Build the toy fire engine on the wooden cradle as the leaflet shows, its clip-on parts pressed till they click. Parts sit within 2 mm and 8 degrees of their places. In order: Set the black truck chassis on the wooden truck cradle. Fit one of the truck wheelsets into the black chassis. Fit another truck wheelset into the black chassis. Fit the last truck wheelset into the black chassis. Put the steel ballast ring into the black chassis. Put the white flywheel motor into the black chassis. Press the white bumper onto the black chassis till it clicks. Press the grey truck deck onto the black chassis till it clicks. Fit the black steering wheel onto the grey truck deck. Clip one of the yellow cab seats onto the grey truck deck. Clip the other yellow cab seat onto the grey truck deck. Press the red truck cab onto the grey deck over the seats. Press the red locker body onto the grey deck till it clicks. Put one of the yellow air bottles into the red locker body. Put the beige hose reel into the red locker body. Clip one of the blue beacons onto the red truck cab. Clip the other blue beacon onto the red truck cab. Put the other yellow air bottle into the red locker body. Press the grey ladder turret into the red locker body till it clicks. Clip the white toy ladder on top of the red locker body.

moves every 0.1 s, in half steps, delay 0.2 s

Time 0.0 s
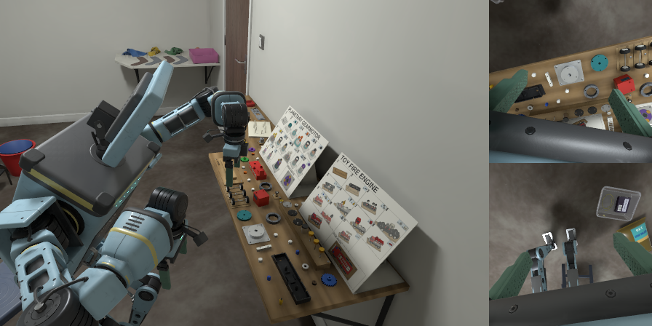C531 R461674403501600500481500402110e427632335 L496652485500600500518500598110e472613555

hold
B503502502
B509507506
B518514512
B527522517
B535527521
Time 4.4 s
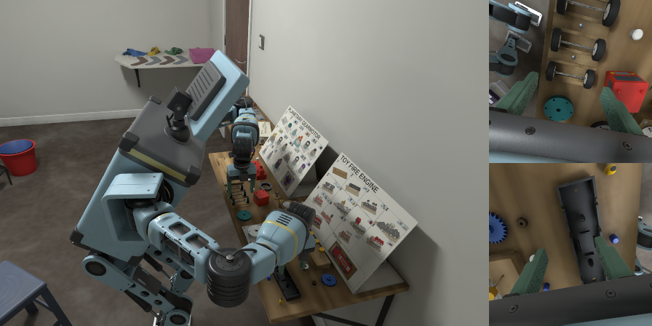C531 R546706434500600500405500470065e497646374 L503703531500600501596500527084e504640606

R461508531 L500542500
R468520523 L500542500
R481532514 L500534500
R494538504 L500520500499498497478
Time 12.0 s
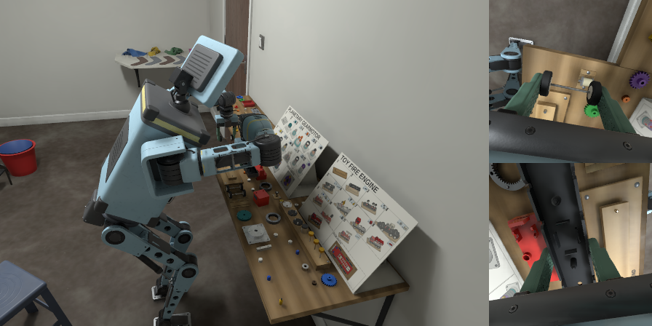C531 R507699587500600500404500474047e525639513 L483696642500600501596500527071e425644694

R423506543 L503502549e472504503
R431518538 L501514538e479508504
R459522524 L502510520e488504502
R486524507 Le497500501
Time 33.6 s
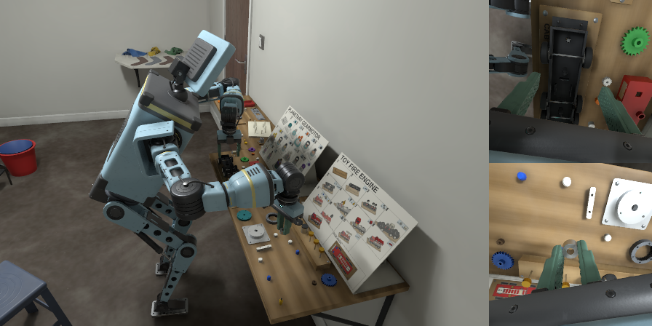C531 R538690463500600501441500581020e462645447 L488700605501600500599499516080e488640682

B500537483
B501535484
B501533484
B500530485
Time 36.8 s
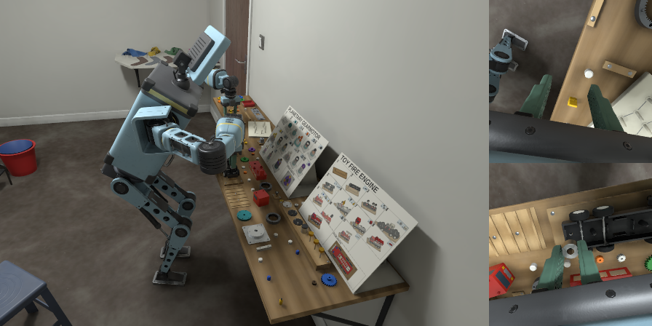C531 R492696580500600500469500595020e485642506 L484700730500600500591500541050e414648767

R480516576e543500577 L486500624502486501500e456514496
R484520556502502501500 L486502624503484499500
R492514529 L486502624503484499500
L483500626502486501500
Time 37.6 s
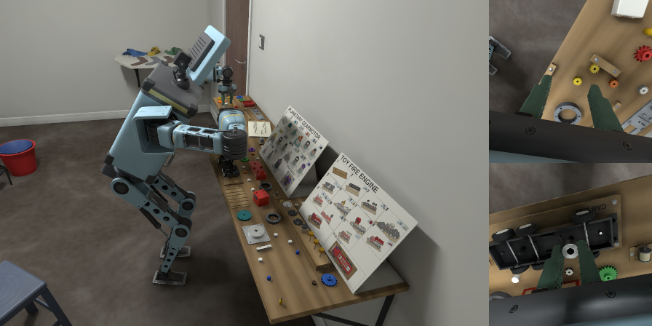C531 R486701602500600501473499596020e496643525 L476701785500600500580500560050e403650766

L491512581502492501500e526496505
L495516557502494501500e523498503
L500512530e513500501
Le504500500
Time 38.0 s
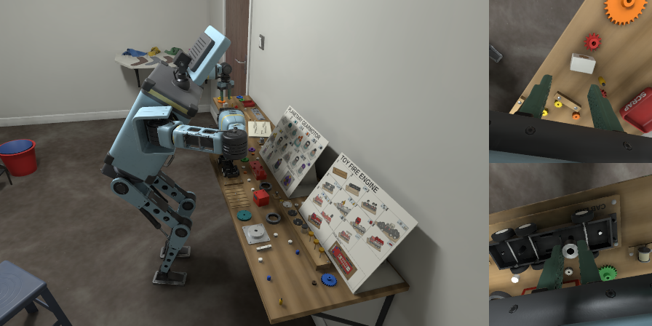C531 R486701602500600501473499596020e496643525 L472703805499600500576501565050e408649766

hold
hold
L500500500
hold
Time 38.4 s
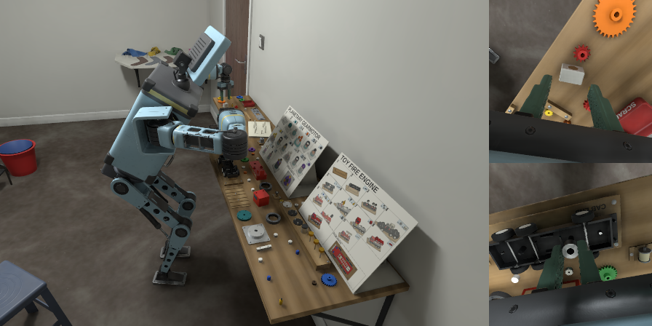C531 R486701602500600501473499596020e496643525 L473704808499600500576500565050e409649766

R500502500501502498500 L500510500501498498500
R501506503 L501530503501496498500
R501510503 L501540503
R500512500 L502538501
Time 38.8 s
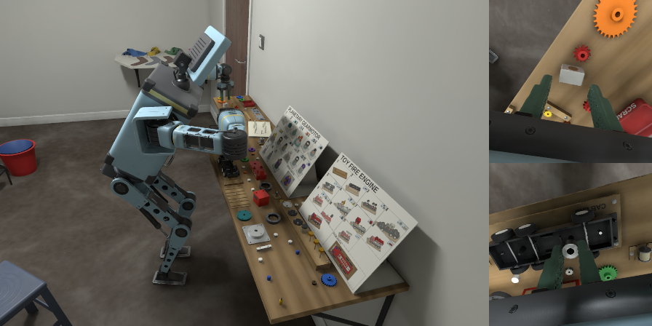C531 R486701602500600501474499597020e497643525 L472707808500600501575500567050e408650766

R500512500 L500526500500500500476
R500512500
R500512500
R500512500
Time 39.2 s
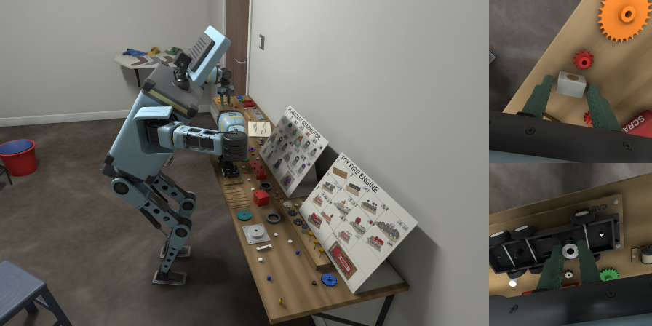C531 R486704602500600501474499597020e497645525 L472713808500600501574500567035e409650766

R500512500
R500512500 L500500500
R500512500
R500512500
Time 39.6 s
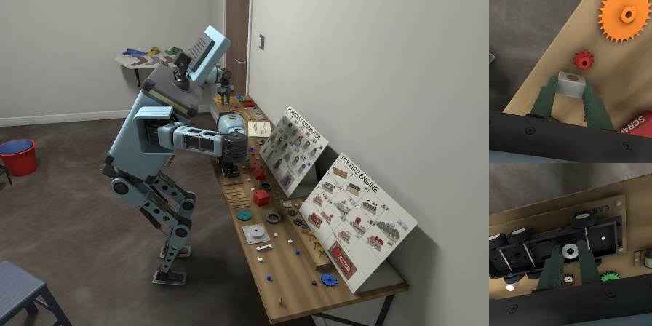C531 R486707602500600501474499597020e497647525 L473713808500600501574500567035e409650766

R500508500
hold
hold
R500500500
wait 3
R500500500500500500510
R500500500500500500504
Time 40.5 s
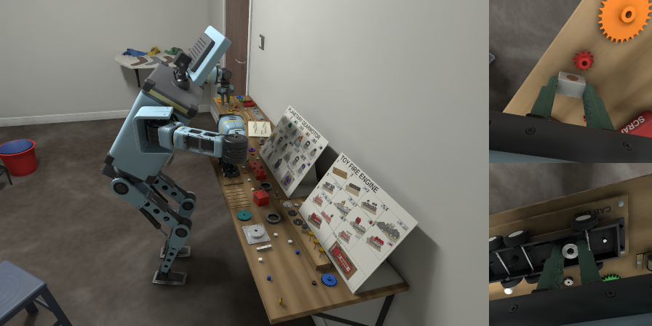C531 R486708602500600501474499597020e497648525 L472713808500600501574500567035e409650766

hold
hold
R500490500 L500490500
R500466500 L500462500
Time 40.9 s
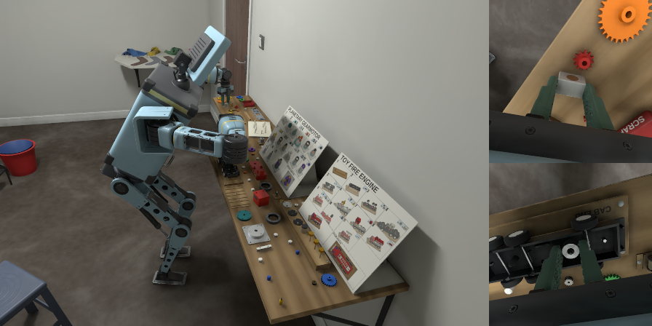C531 R486708602500600501474499597024e497648525 L472713808500600501574500567035e409650766

R505454483500504500500 L502442486498498499500
R517472440500516500500 L509438449498492499500
R527494401500526500500 L513448414499488502500
R532500381500532500500e424498389 L516468387501486503500
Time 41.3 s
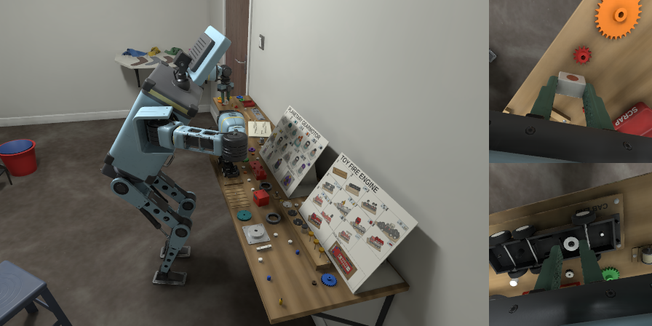C531 R487701599501600501477499597024e494644519 L473704806501600500573500568035e406649766

R535500378500536500540 L517488374499484502500e481506498
R535500378500538500540 L518498371497482501500e492508499
R535500378499538502540 L517500368497480501500e502504501
R535500378498540499529 L517498368497480501500e514498502
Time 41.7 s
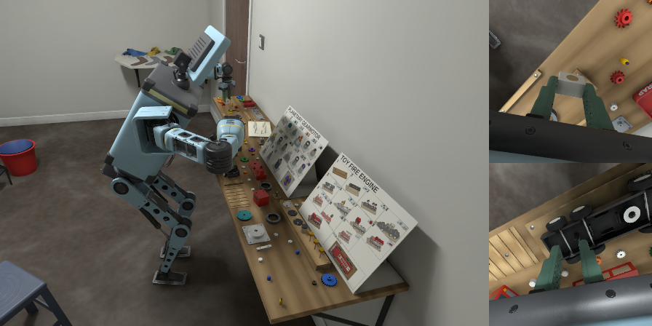C531 R495701573501600501502499600034e474645494 L477698781500600502565499576035e402650765

R536500376498542499500 L518500366497480501500e526498505
R535500378500542500500 L516500367499480502500e539498506
R535500378500542500500 L513500368499480502500
R535500378498542499500 L513500368497480501500
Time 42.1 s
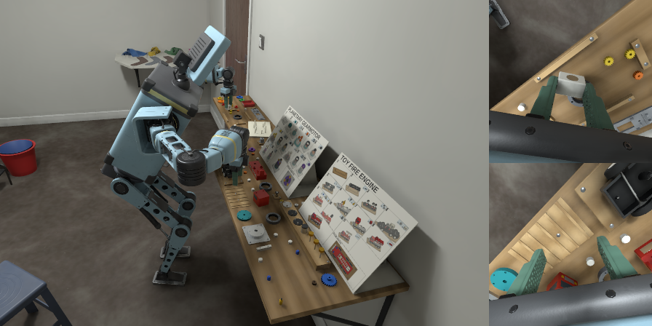C531 R502701545501600501533499594070e454646481 L481697752499600502553499585035e408649766

R536500376498542499500 L514500367497480501500
R538500377499542502500 L512500366499480502500
R538500377499542502500 L511500368499478502500
R538500377498542499500 L509500367497478501500e618490479
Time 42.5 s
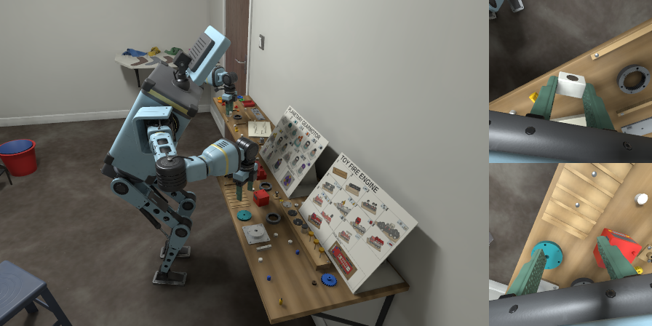C531 R510701518501600501561499579070e443647477 L484697724499600502539499592035e425647766

R536500376498540499500 L507498366497478501500e625484467
R536502376498538499500 L507498368499478502500e636486447
R536506381498536499500 L507500366499478502500e638486433
R536510391498530499500 L507500368499480502500e631484419
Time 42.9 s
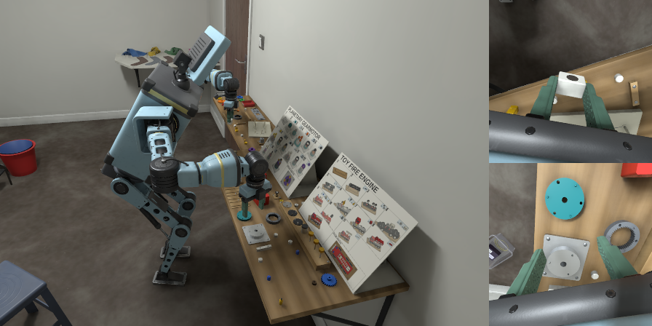C531 R518701490500600501583499556070e442648477 L486697695499600501523499597035e452645759

R530518410498526499500 L507500368499480502500e624488403
R522532438498520499500e527502509 L505500367497478501500e612490391
R514534462498512499500 L502500368500478500500e599490386
R509516484498506499500 L503496366498480499500e585488373
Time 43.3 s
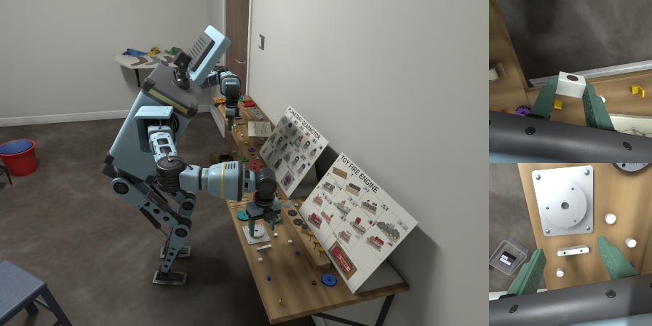C531 R524704468500600501593499536070e448648479 L487697666497600501507499600035e480642738

R502506496498502499500 L502500368497480501500e569494371
R502500501 L501500370500480500500e555494371
L500500367500482500500e543498364
L500500367498484499500e528494368
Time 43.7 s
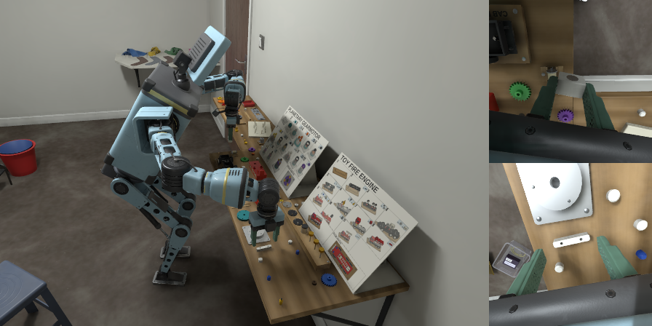C531 R525707465501600501595499532070e449648479 L488696638497600501491499600035e496640710

L501500372498484499500
L500502383498484499500
L500506400497486501500
L499514421498490499500
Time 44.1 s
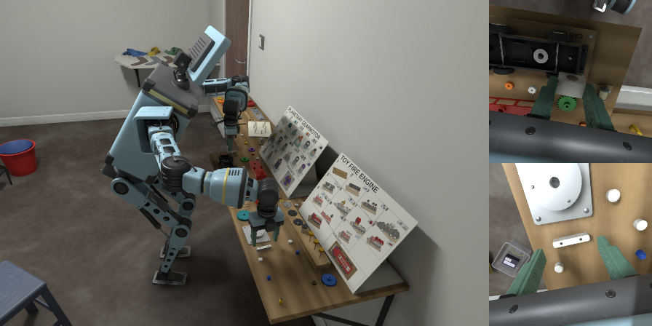C531 R525708465501600500595499532070e449648479 L488696609497600501479499598035e500639682

L501516446498494499500
L502510475
hold
hold
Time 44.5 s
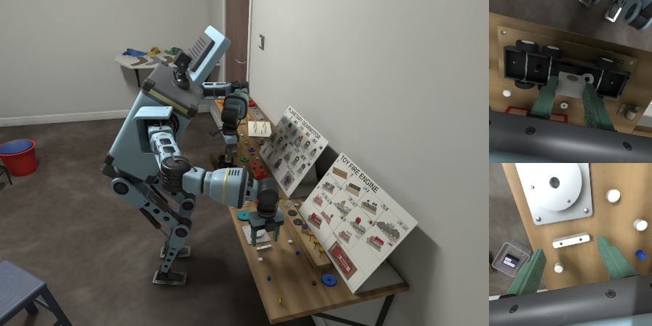C531 R525708465501600500595499532070e449648479 L488699594497600500472499596035e499641670

hold
R502518501 L503508499501500498500
R501536503 L503516499
R499540502 L502522501501500498500
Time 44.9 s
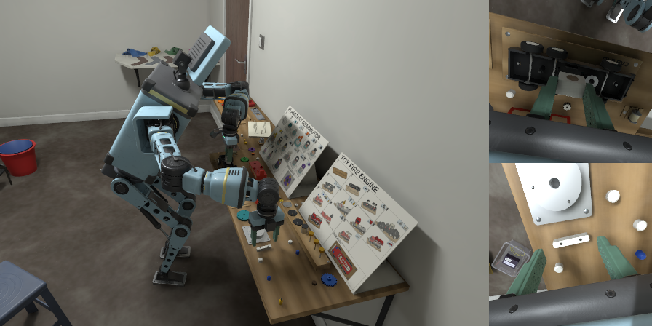C531 R525708465501600500595499532070e449648479 L488699594497600499472500596035e499642670

R500532500500498500476 L500524500
R500518500 L500520500
R500506500500500500500 L500514500e500500500
L500510500
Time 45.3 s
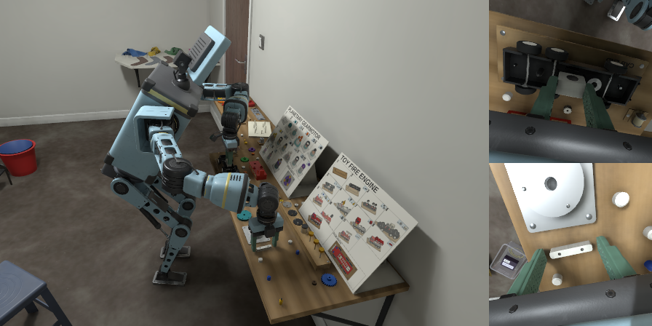C531 R525716465501600500594499533056e450650480 L489704594498600500472500596035e500644669

L500510500
hold
hold
L500500500
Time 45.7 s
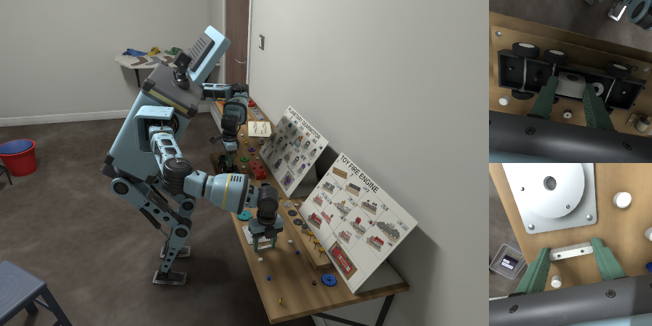C531 R525716465501600500595499533055e450650480 L489706594498600500472500596035e500644669

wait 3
L500500500500500500510
L500500500500500500509
hold
hold
R500500500
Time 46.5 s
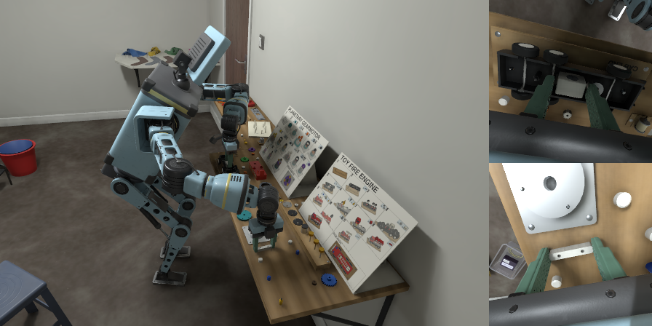C531 R525716465501600500595499533055e450650480 L488706594498600500472500596044e500644669

R500478500 L500482500
R499450502500498500500 L501464503
R492438529500484500500 L508468538500508500500
R481442564500464500500 L518488586500516500500
R474458596500448500500 L525500615500522500500e505498615
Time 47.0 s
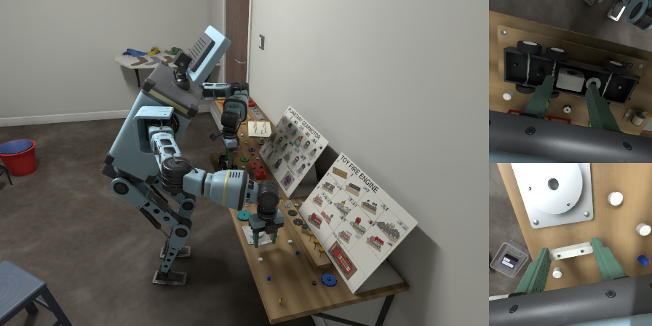C531 R525707467501600501593499537055e448648479 L489701597499600500475499597044e500642673

R467478617499440502500 L526502627500526500537e495496628
R463492621501436503500 L526500627500530500500e483496630
R462496623502432501500 L527500629500530500500
R465500622502430501500 L527502629502532501500
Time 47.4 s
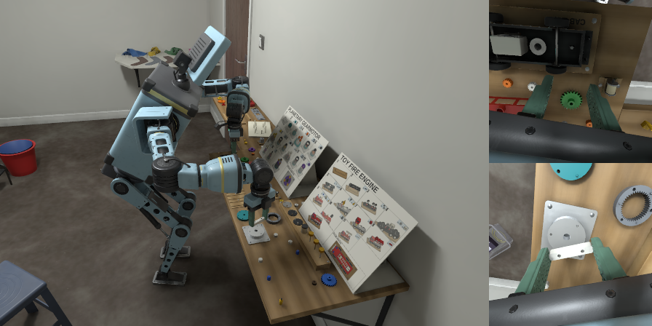C531 R518701491501600499568500573055e442647477 L494700624499600500494500600061e499641700

R466500620502430501500 L527502629502532501500
R467500617502430501500 L528500627502532501500
R466498614502430501500 L527500629500534500500e430504612
R468498610502432501500e540492513 L525502628500536500500e424502600
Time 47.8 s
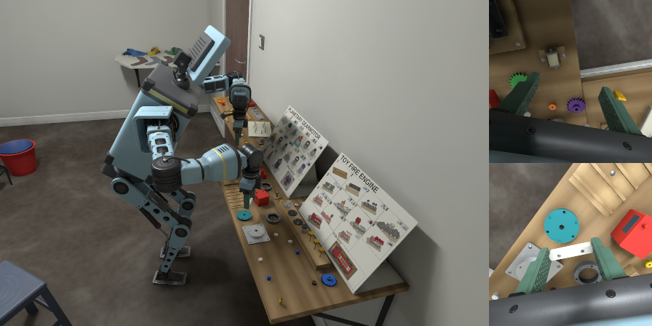C531 R511701517501600500522500598055e444647477 L500701652499600500518500598081e488643727

R468498610502430501500 L527500629501536498500e421504588
R471498609500432500500 L528500627501534498500e420506575
R469500608499432502500 L528502627502534501500e419502567
R469498608502432501500 L528500627501536498500
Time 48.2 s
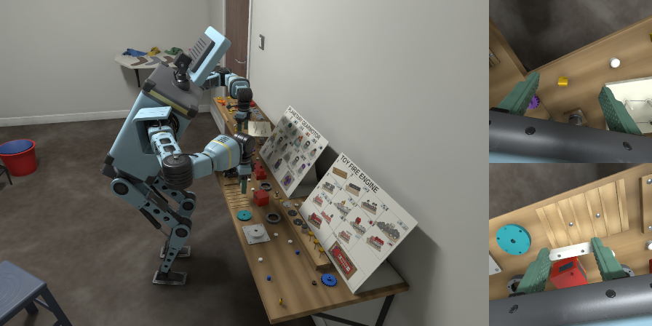C531 R504700541501600500469500595055e454646481 L506701681499600500543500590081e470644748

R469500608502432501500 L525502628501536498500
R469498608500432500500 L524500626501536498500
R470496611500432500500 L526500627500536500500
R469498613502432501500e586492583 L528502627502534501500
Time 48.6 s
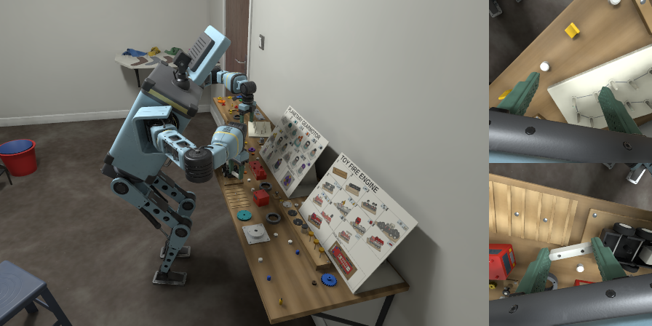C531 R497700565501600500426501567055e472645492 L511701709500600500566500575081e453646759

R467498617502432501500e586490598 L528502627503534499500e462498512
R467498618500434500500e582494613 L528500627501534498500
R466498620500434500500e573496623 L527498629501532498500
R469502613502442501500e556498618 L526502627501530498500
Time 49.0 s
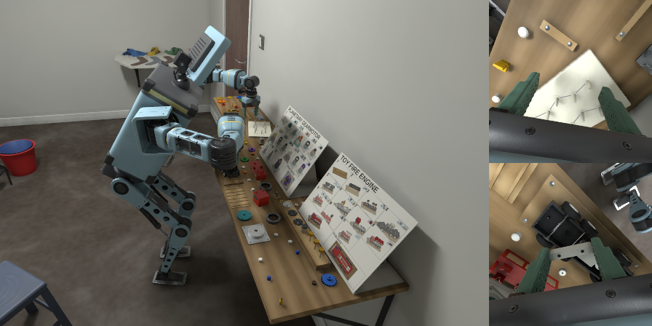C531 R490699591501600500402501520055e491643514 L517701737499600500583500556081e445646762

R472504601502450501500 L527502625501530498500
R476514581500460500500 L526506616501528498500
R483522560500470500500 L525514604503524499500
R492518534503482499500 L520526580503518499500
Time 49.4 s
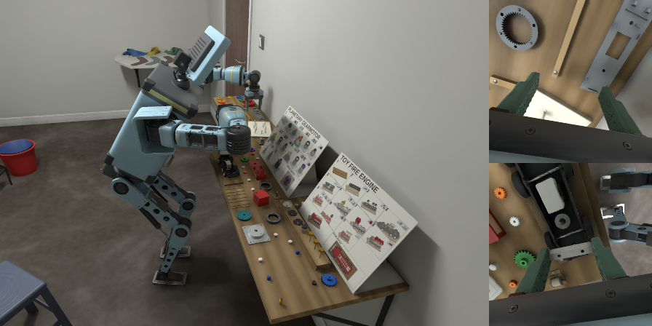C531 R483701614500600500402500481055e501643539 L522702765500600500593501536081e446647762

L513536551503514499500
L509526525
R498500499500500500500 L505510509
R500500500 L503502499501502498500
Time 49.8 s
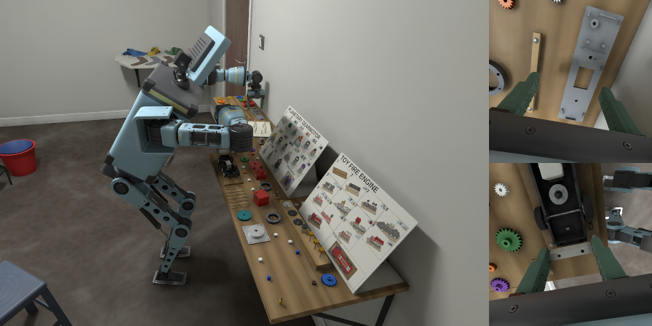C531 R482703618501600501404501473055e502645543 L524708778500600500597500526081e450649760

R500500500
L501502498500500500500
R500506500497500501500 L506516501
R500512500 L512534503
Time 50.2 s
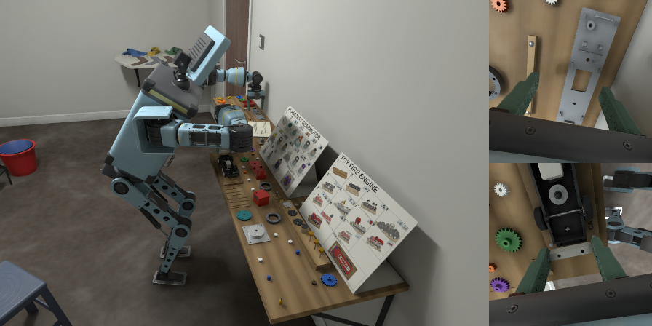C531 R482703618501600501404501473055e502645543 L525708778500600501597500525081e450649760

R500516500 L510540502
R501516498 L504536500500500500460
R498514499 L500522500500500500460e505500498
R498514499 L500508500500500500468
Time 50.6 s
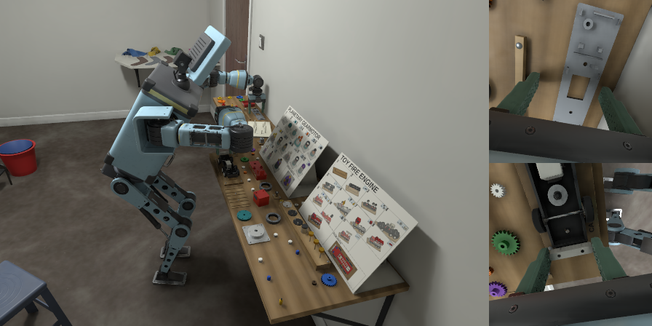C531 R482706618500600500404500473055e502647544 L526716778500600500597500526072e453651759

R500514500
R502512501
R502512501
R502516501
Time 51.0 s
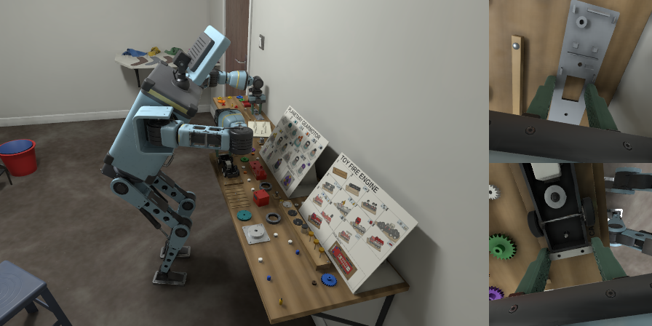C531 R482709618500600500404500473055e502648544 L526716778500600500597500526040e453650759

R502516501
hold
R502516501
hold
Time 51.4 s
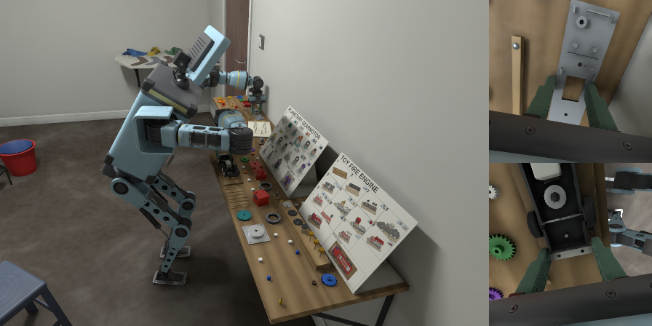C531 R482709618500600500404500473055e502649544 L526716778500600500597500526040e453651759

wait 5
L502502501
hold
hold
R502516501500500500500
hold
hold
hold
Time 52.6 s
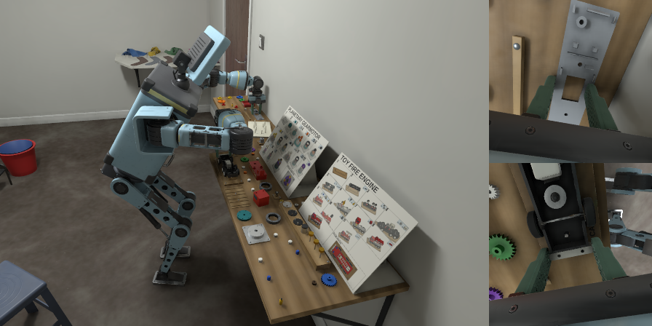C531 R482709618500600499404500473055e502649544 L526716778500600500597500526040e453651759

hold
hold
L502502501500500500540
hold
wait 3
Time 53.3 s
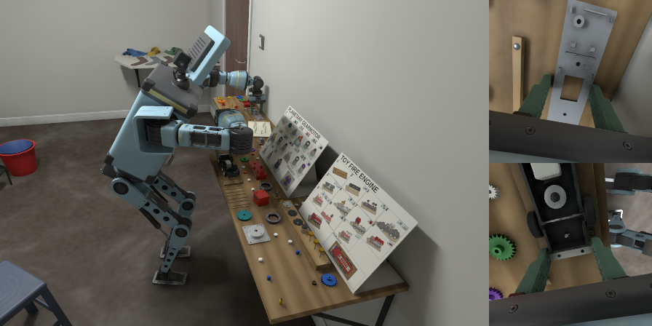C531 R482709618500600499404500473055e502649544 L526716778500600500597500526066e453651759

hold
L502496501
L500484500
L500472500
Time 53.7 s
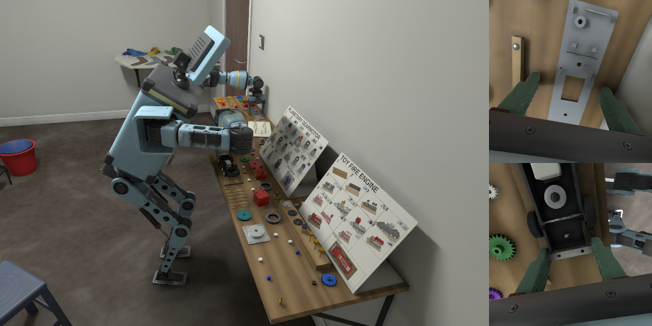C531 R482709618500600499404500473055e502649544 L526716778500600500597500526080e453650759

L500464500
L502470501
L502484501
hold
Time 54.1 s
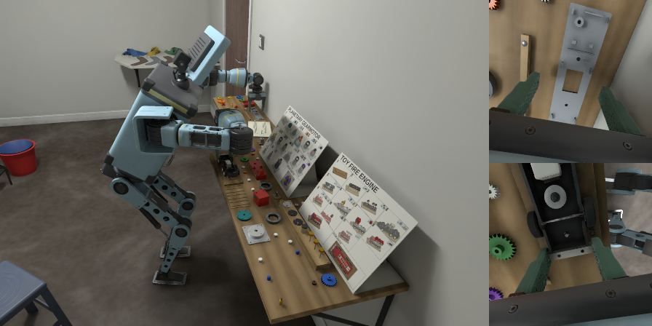C531 R482709618500600499404500473055e502649544 L526709778500600500597500526080e452649759

hold
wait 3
L503504499
hold
L502502501
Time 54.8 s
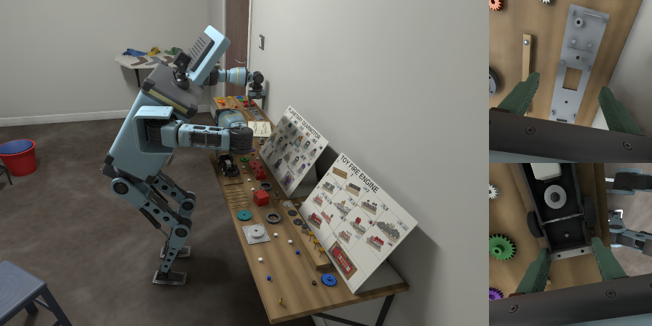C531 R482709618500600499404500473055e502649544 L526709778500600500597500526080e453648759

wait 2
R500508500
R500502500500500500510
R500500500500500500509
hold
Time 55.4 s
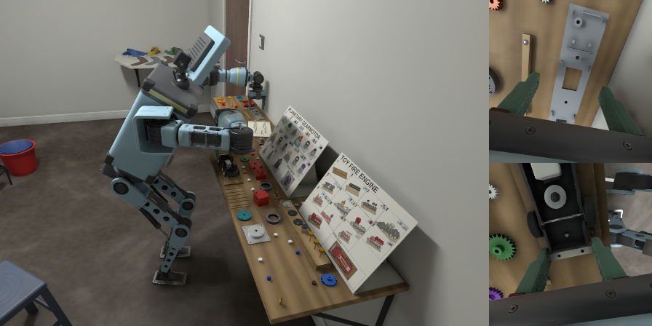C531 R482709618500600499404500473055e502649544 L526709778500600500597500526080e453649759

hold
R500496500 L500504500
R502472501 L502520501
R507448494 L502536501500498500500
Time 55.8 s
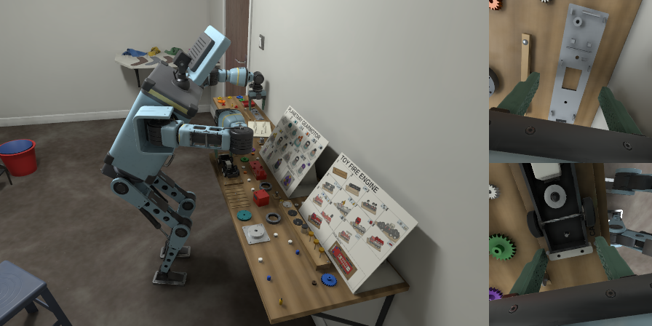C531 R482709618500600499404500473065e502648544 L527709778500600500597500526080e453649759

R528456464 L501540503
R555480432 L499532502500500500460
R572494413 L501518498
R577498407500500500466
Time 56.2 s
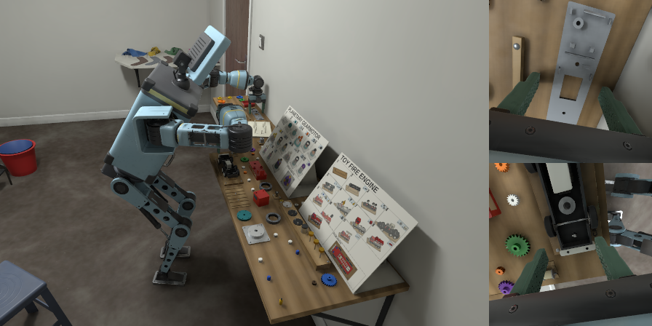C531 R488700610501600499404500473064e500644535 L527716779500600500597500526072e454651758

R577500407500500500500
R579502408e457498418
R579502408
R580500406
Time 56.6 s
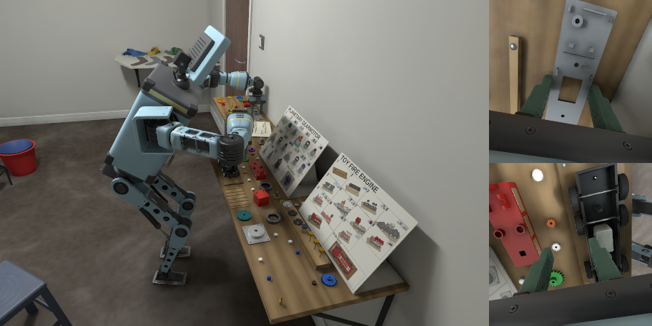C531 R505700590500600500404500473034e491645514 L527717778500600500597500526049e454651758

R580502406500500500500
R580502406
R581502407
R578502409e481498479
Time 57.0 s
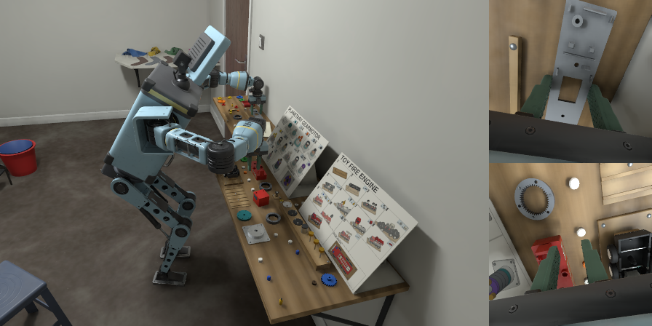C531 R523700568500600500404500473030e483646503 L527717778500600500597500526049e454651758

R571504415e490496489
R565506425
R551512441
R538518457
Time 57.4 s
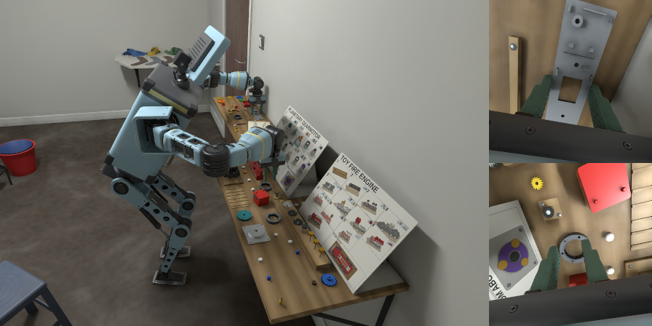C531 R539701549500600500404500473030e480646500 L527717778500600500597500526049e454651758

R521512476
hold
hold
hold
